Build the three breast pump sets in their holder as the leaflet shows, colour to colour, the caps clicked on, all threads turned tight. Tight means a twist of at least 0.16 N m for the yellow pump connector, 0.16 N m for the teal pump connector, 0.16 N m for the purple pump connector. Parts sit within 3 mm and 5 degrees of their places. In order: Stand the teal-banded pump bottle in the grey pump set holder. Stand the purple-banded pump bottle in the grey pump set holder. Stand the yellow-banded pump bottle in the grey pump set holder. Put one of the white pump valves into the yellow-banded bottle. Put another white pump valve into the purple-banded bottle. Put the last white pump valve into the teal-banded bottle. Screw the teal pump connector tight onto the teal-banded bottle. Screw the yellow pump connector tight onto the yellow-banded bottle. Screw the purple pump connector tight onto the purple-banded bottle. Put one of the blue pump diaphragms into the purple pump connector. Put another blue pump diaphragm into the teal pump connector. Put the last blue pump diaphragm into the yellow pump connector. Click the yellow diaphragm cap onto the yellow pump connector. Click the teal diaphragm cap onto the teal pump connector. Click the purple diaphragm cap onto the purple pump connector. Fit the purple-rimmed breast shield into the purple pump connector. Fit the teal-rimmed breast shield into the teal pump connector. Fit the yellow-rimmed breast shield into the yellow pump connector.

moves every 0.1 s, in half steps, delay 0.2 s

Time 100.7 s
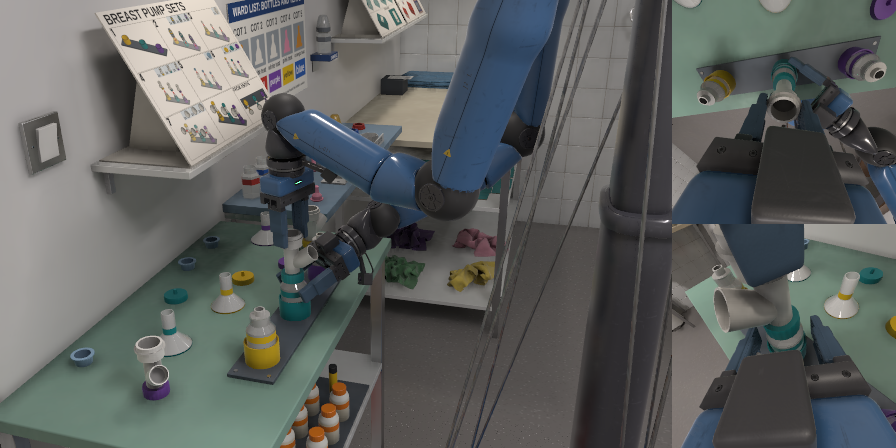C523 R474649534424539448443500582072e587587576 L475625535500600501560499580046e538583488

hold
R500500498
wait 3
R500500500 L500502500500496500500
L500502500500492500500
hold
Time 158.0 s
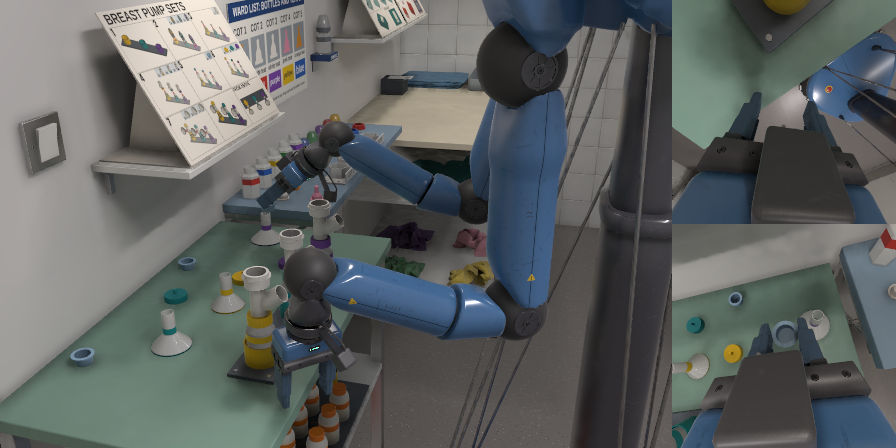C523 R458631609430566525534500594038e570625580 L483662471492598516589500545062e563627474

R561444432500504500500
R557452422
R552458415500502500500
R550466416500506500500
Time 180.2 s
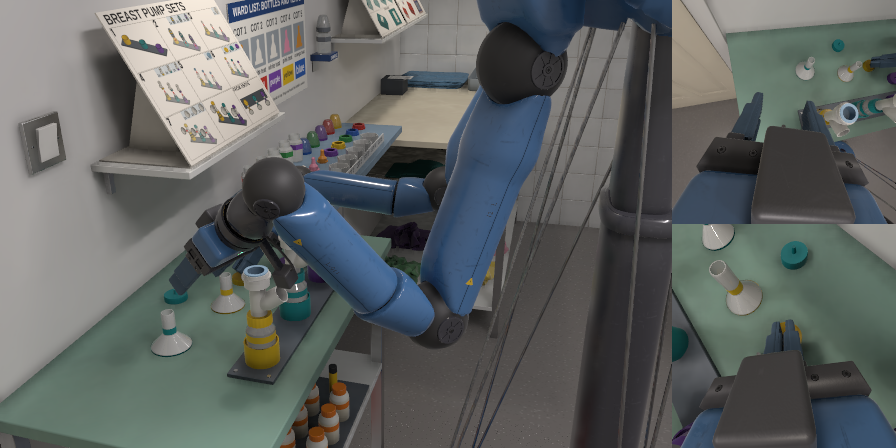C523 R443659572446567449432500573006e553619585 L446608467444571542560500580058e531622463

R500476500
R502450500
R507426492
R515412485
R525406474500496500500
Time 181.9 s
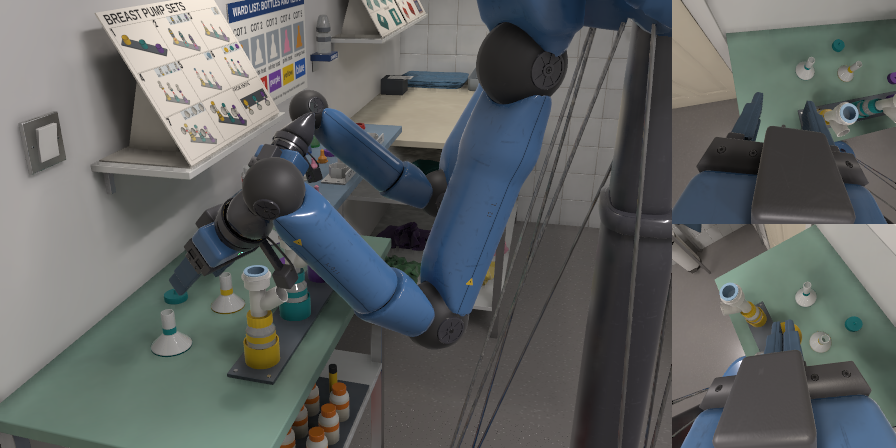C523 R459610530457567440419500559006e549617572 L446608467444571542560500580058e531622463

R513488399498492500500
R511500408
R509510418500498502500
R507520447
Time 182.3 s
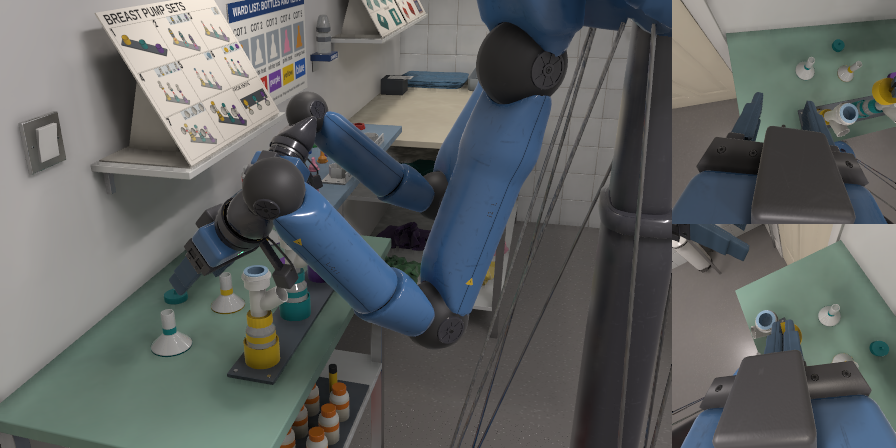C523 R461607507460567438416500554006e546615563 L446608467444571542560500580058e531622463

R504526479
R501518496
R500506502
R500500502 L500500500
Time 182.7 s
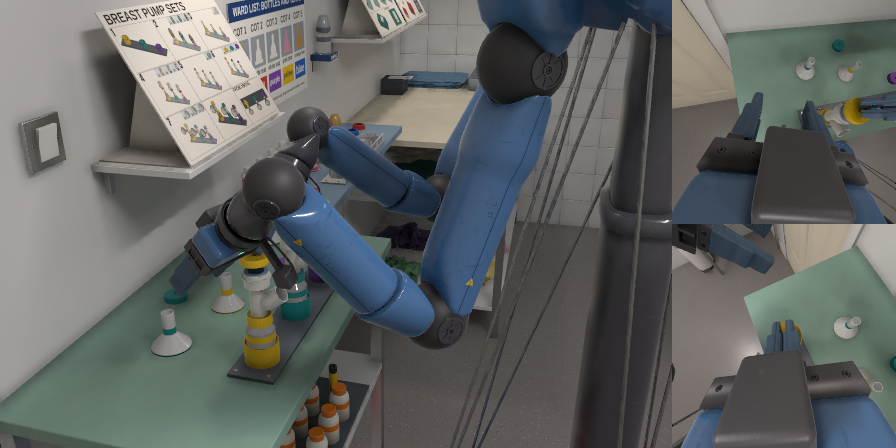C523 R462611495460567437415499553006e548615558 L446608467444571542560500580058e531622463

hold
hold
hold
hold
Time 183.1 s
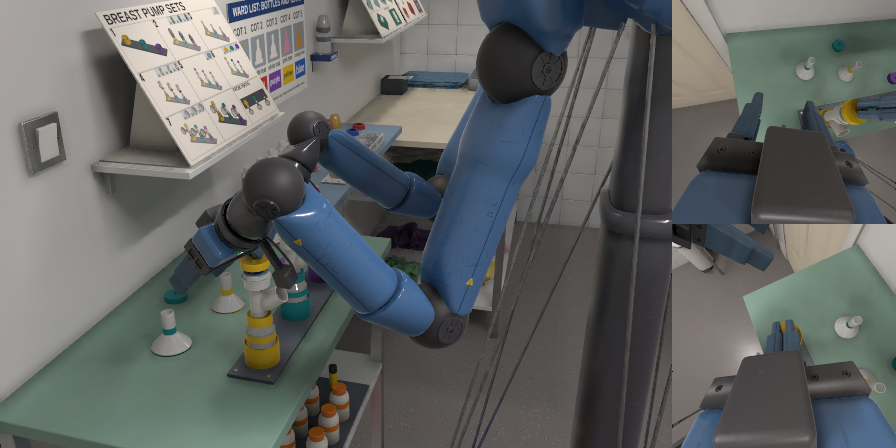C523 R462612495460567437415499553006e548615559 L446608467444571542560500580058e531622463

hold
R500504500
R500508498
R502510498
R502510500
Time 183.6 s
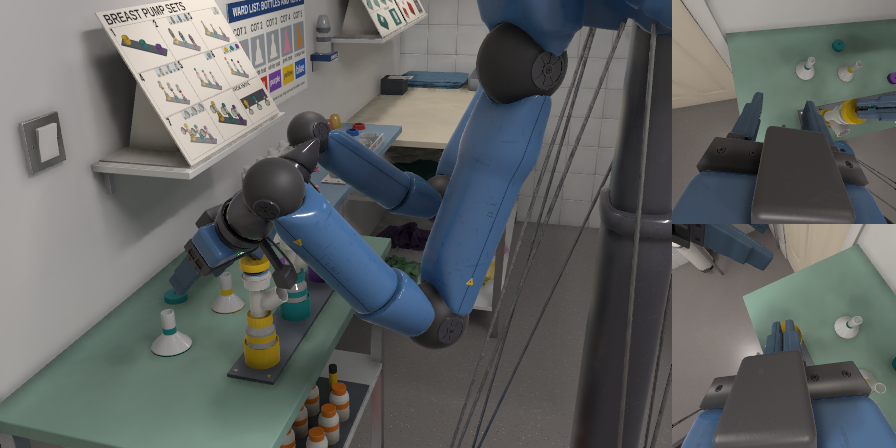C523 R462613495460567437415499553006e548615559 L446608467444571542560500580058e532622463

R500512502
R500512502
R500510500
R500508500
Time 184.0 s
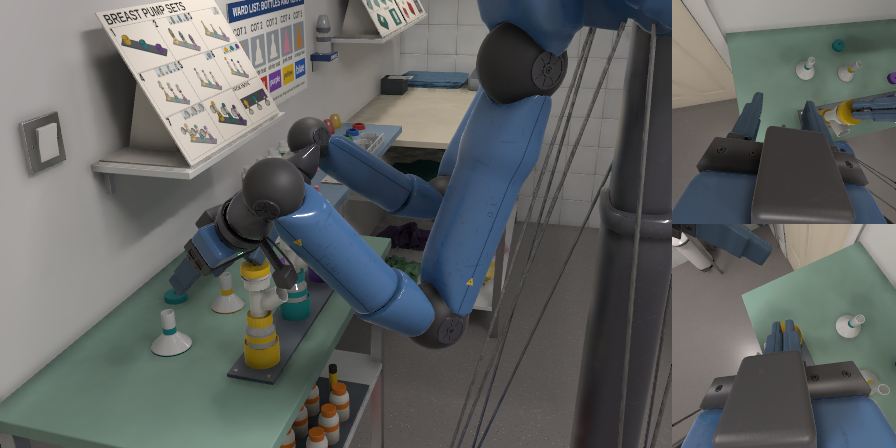C523 R462615495460567437415499553006e549615559 L446608467444571542560500580058e532622463

R502508500500500498500
R502510500
R500514500
R500516500
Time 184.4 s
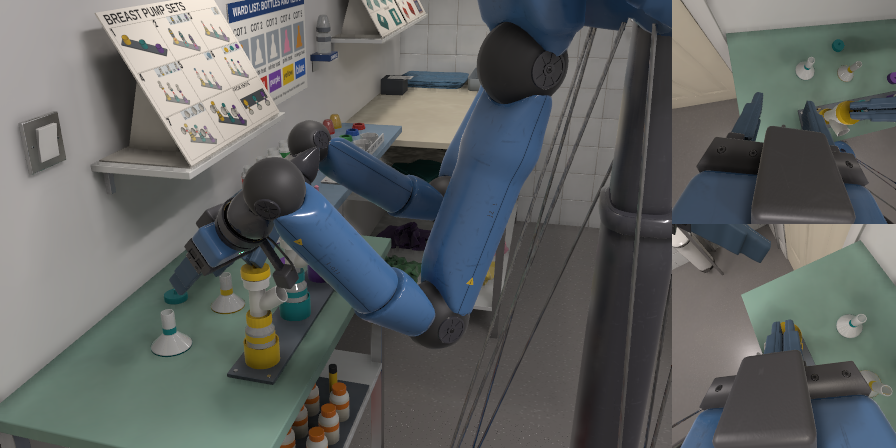C523 R462616495460566437415500553006e550616559 L446607467444571542560500580058e532622463

R500520500
R500522500
R500524500
R500526498
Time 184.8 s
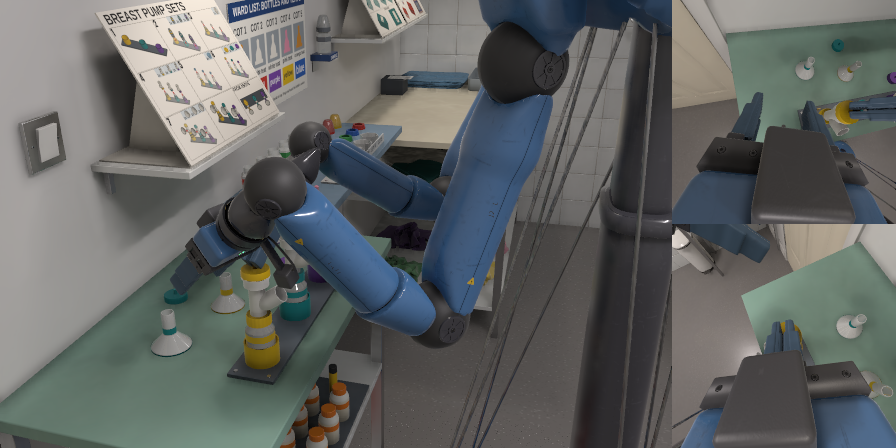C523 R462616495459566436415499553006e550616560 L447607467444571542560500580058e532622463

R500530498
R500532500
R500536500
R500538498
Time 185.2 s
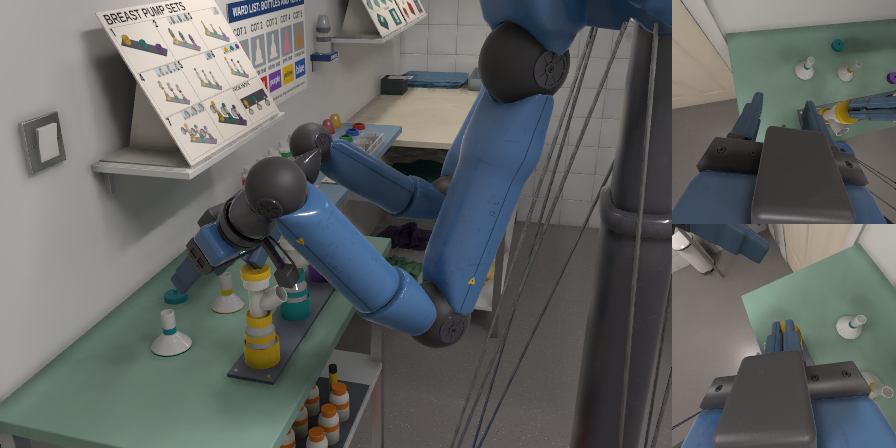C523 R462616495459565436415499553006e551616560 L447607467444571542560500580058e532622463

R498504498503500497500
hold
hold
hold
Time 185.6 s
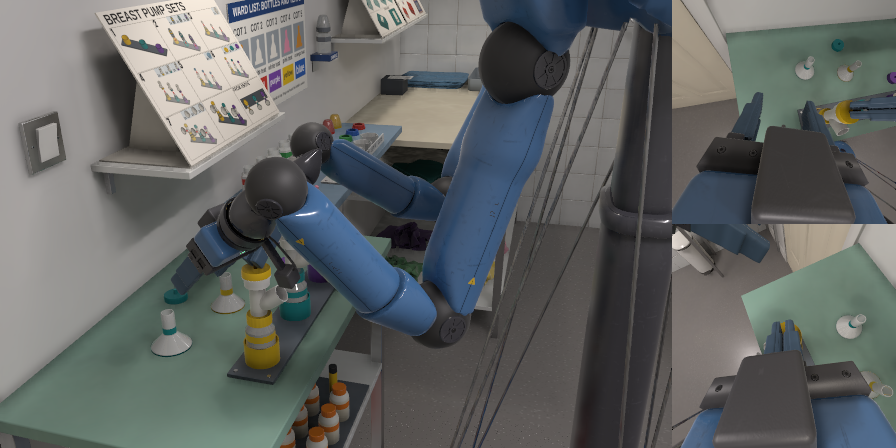C523 R462616495459565436415499553006e551616560 L447608467444571542560500580058e532622463

hold
hold
R500504500
R498500500500500500500
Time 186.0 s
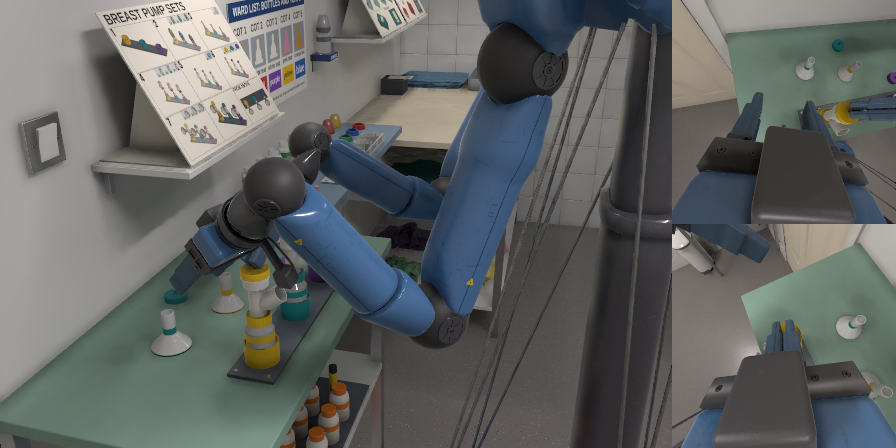C523 R462616495459565436415499553006e550616560 L446607467444571542560500580058e531622463

hold
hold
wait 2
R500500500500500500522
hold
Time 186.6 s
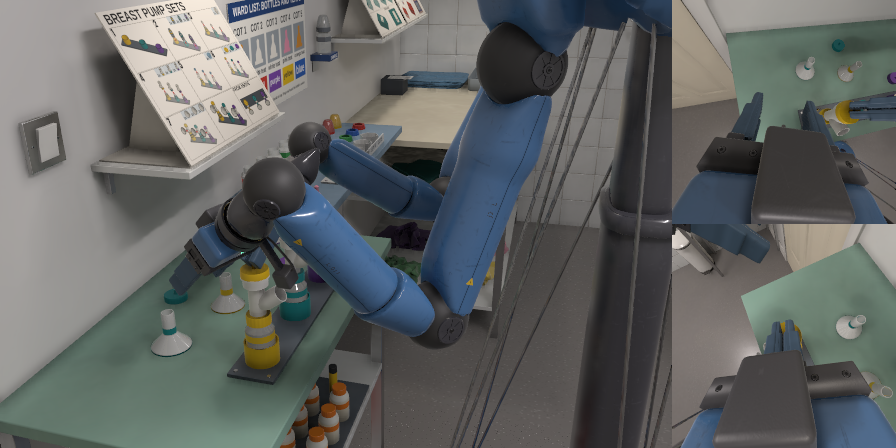C523 R462616495459565436415499553006e550616560 L446608467444571542560500580058e531622463

hold
hold
hold
hold
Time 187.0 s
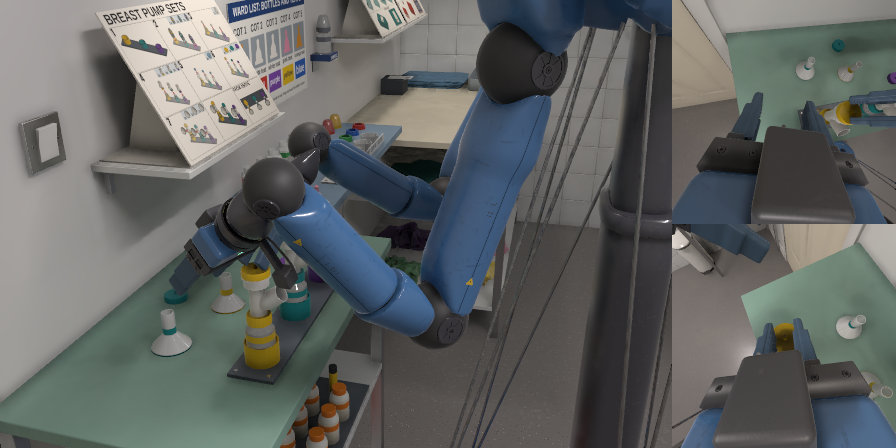C523 R462616495459565436415499553028e550616560 L446608467444571542560500580058e531622463

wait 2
R505478505503500495500 L491506524500504500470
R509460514505500493500 L480512551498510498500
R514464548505508495500 L471518574495514497500
R520480586503514497500 L464520589495516497500
R524492603502516498500 L462522600495518497500
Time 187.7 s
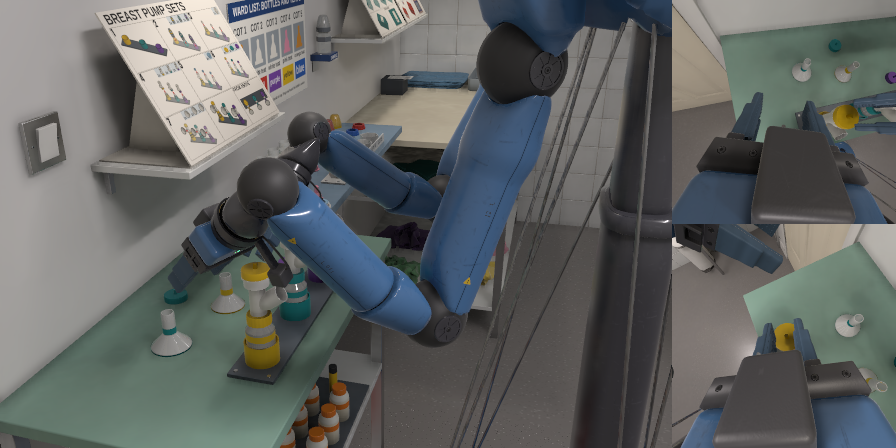C523 R463612496461568438415501553028e548615559 L444609472446572544563500577054e531622465

R525500609502516498500 L462524600496522499500
R527504609502514498500 L461530596495524497500
R527504607502512498500 L459534595495526497500
R524506605502512498500 L458536593495526497500
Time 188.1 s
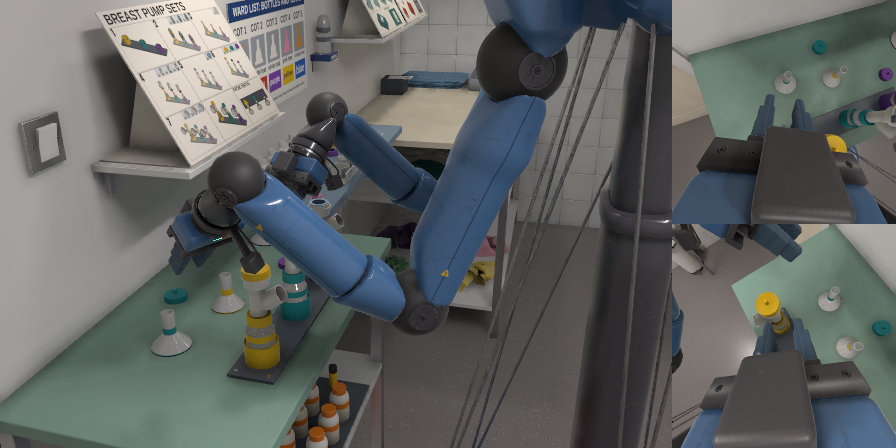C523 R468609517455570444422501563028e554619567 L436614494454575548574501567028e525621471

R525506607502514498500 L458538593495524497500
R525506609502514498500 L458540593495522497500
R525506609502514500500 L460542590495520497500
R525506609502514500500 L461546588495520497500
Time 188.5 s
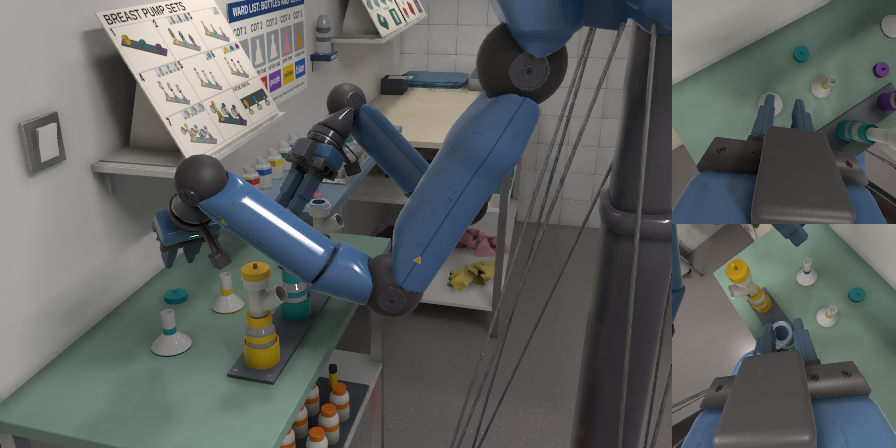C523 R474610541451571449429502570028e562623575 L427623515467578553586501552028e516616477

R525506607500512498500 L465550587496520499500
R525510607500512498500 L469554586496520499500
R525510607502512500500 L471558584495520497500
R525510607502510500500 L475562577495520497500
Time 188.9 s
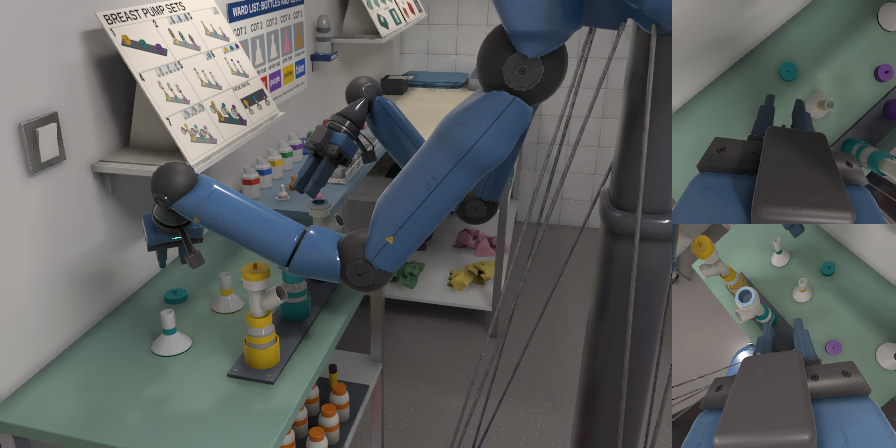C523 R481611565447571454436502577028e569624581 L419633535477581554593501537028e507610486

R525510609502510500500 L479560566496516499500
R525510609502512500500 L486550542498510500500
R525510607502514500500 L492536522
R521514600502514500500 L495518507
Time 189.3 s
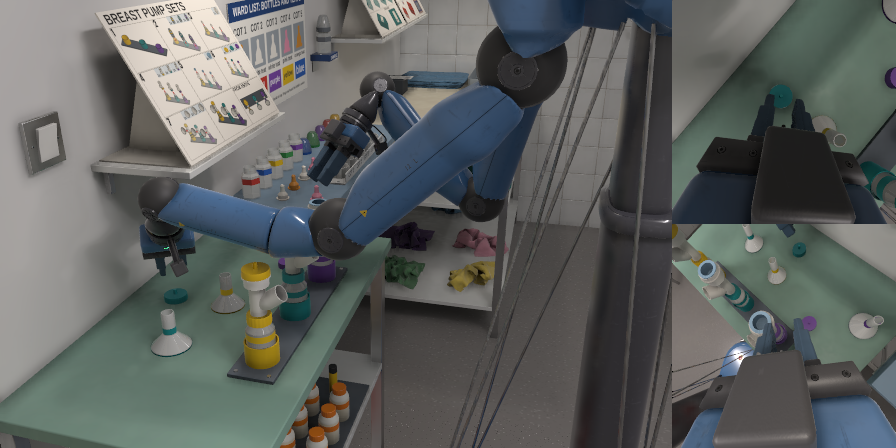C523 R487613589443572459443502582028e573625585 L414647553487583554597500523028e497600495

R519520588502512500500
R512526559502508500500
R506528527500504500500
R502520510
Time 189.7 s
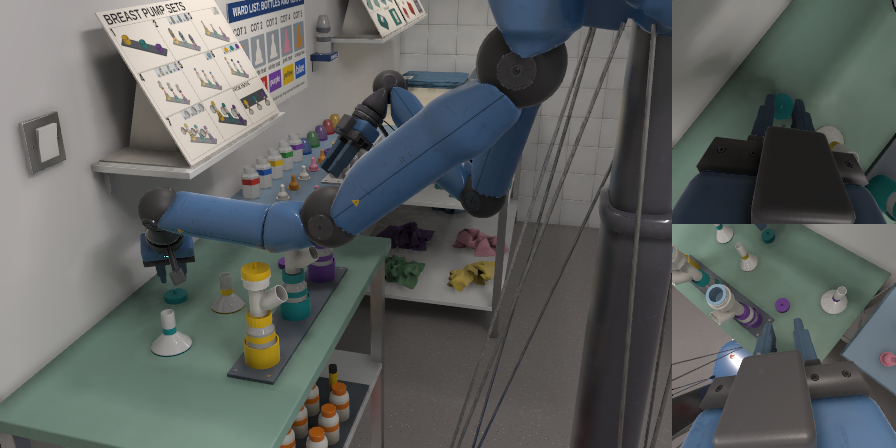C523 R492617610440572466451501587028e574625590 L413652556488583554598500522028e495597497

hold
hold
hold
hold
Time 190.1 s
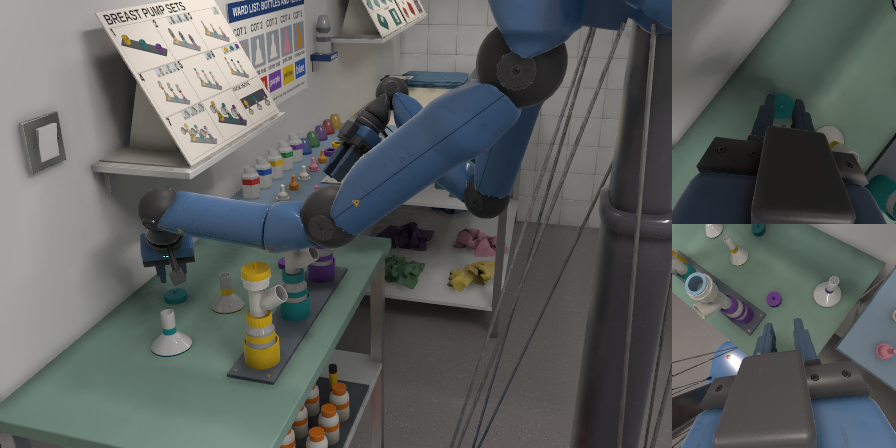C523 R493621614439572466453501588028e576625590 L413652556488583554598500522028e495597497

L501516504
L497532507
L496532509
L497524507500500500472
L500516502
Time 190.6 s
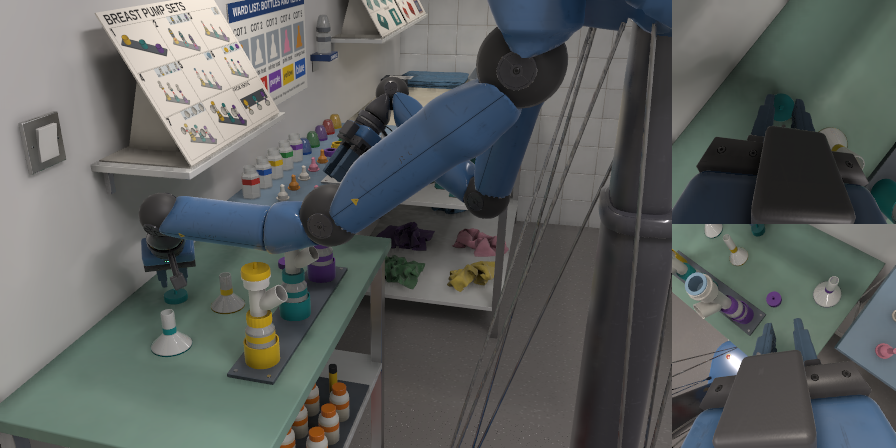C523 R493621614439572467453501588028e576625590 L413656556488583554598500522028e494596497

L500506500
hold
hold
hold
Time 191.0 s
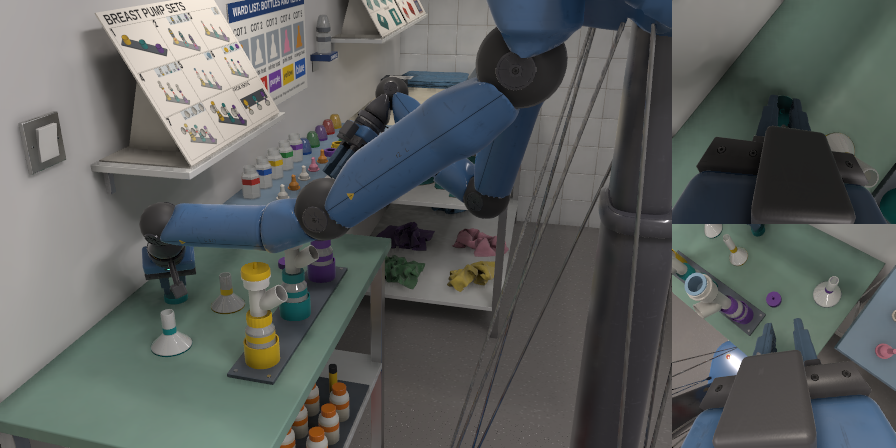C523 R493621614439572467453501588028e576625590 L412660557488583554598500522012e493594498

hold
hold
L500476498500498500500
L498450492502494502500
L492432473506486501500
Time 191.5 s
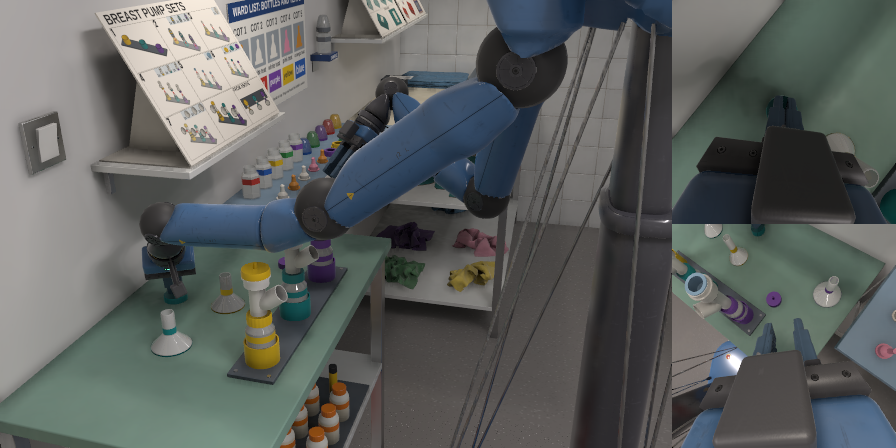C523 R493621614439572467453501588028e576625590 L413659557488583554598500522006e493594498

L487420456510478500500
L484414444511474502500
L486416435511474502500
L503430428511472502500
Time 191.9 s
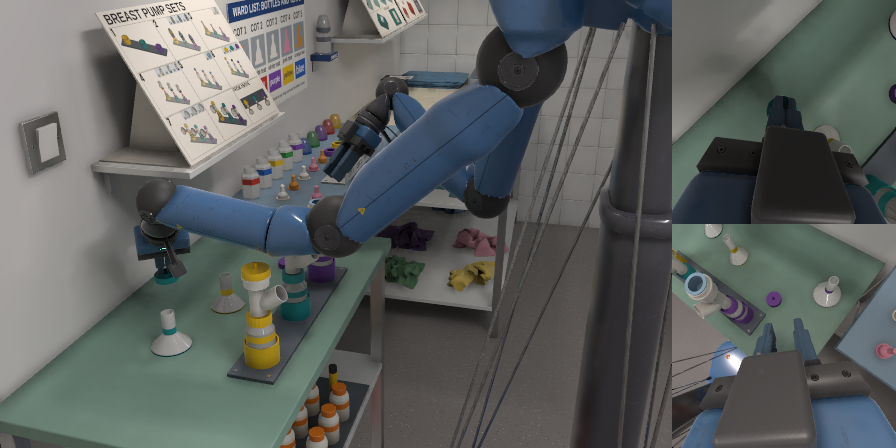C523 R493621614439572466453501588028e576625590 L410643550480580556594499534006e497600494

L520444422509472504500
L538456418507478503500
L550460416504486501500
L554464417502490502500
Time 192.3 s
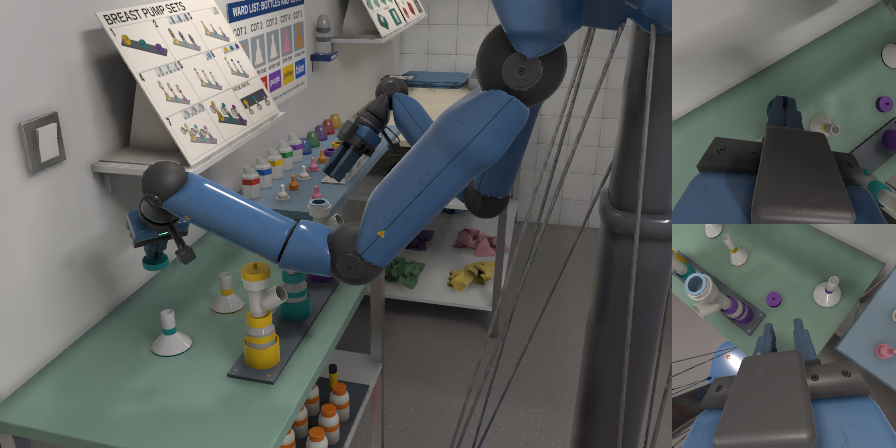C523 R493621614439572466453501588028e576625590 L412628534466575556585499553006e504608486

L556466419502488502500
L557466420502486502500
L559464420502486502500
L561462422500486502500
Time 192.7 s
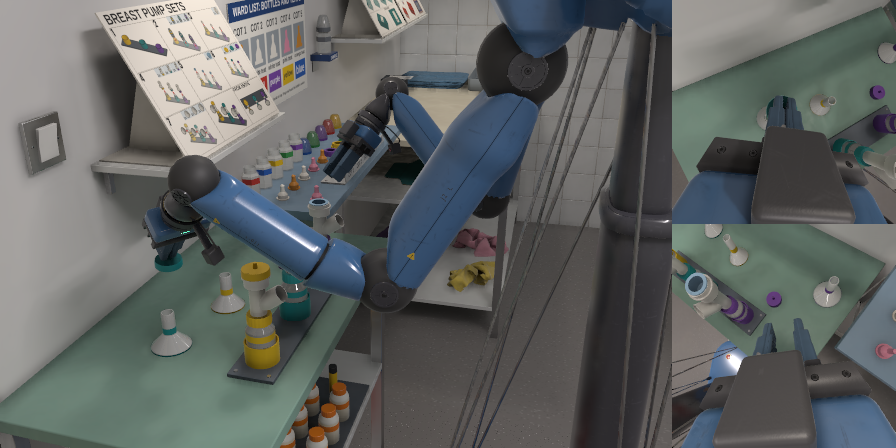C523 R493621614439572467453501588028e576625590 L424620515459573554579498561006e515616478

L561462424500484502500
L562462425502482502500
L564464427500482502500
L561468430500482502500
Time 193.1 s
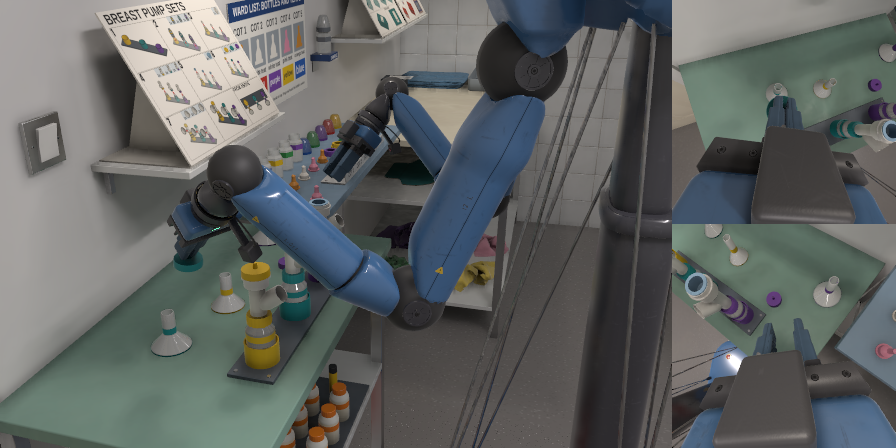C523 R493621614439572467453501588028e576625590 L437611498451572550571499571006e525621472

L554478437500484502500
L536500458500490500500
L516518480
L505516493
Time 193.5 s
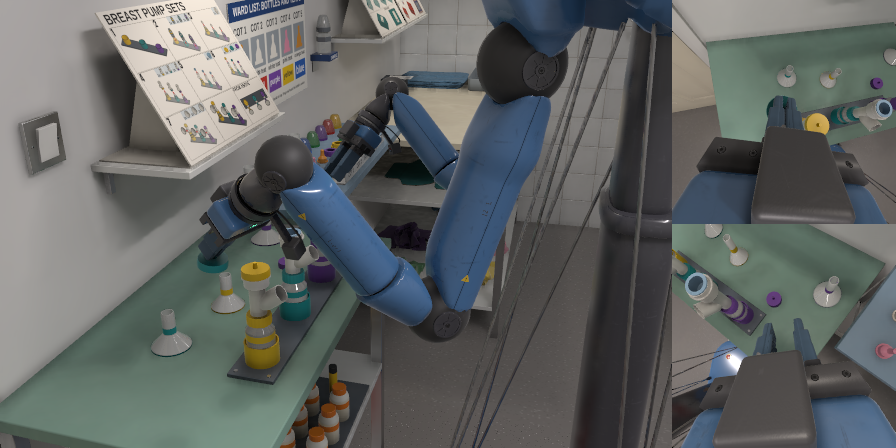C523 R493621614439572467453501588028e576625590 L449605483444571543561500579006e533623469

R498500500
hold
hold
B499500500
